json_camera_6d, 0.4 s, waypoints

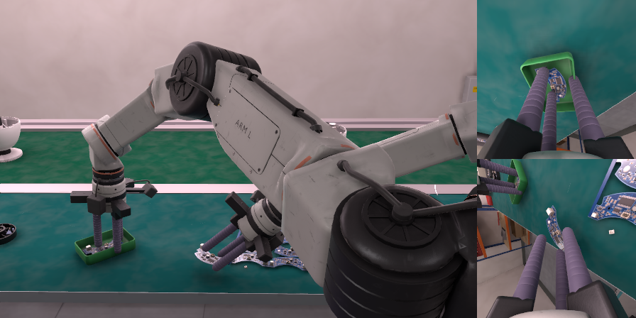R -45 193 1014, -71 59 40, 51 3 86, 34. L -281 184 1124, -6 91 41, 61 36 -71, 41. Camera 616, -1 -92 -38
{"right": {"position": [-0.045, 0.193, 1.014], "rotation": [-0.492, -0.809, 0.322, 0.509, 0.033, 0.860], "gripper": 0.034}, "left": {"position": [-0.281, 0.184, 1.124], "rotation": [0.794, -0.204, 0.573, 0.605, 0.361, -0.710], "gripper": 0.041}}

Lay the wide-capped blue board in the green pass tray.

{"right": {"position": [-0.045, 0.193, 1.014], "rotation": [-0.492, -0.809, 0.322, 0.508, 0.033, 0.860], "gripper": 0.029}, "left": {"position": [-0.280, 0.164, 1.116], "rotation": [0.794, -0.203, 0.573, 0.605, 0.362, -0.709], "gripper": 0.041}}
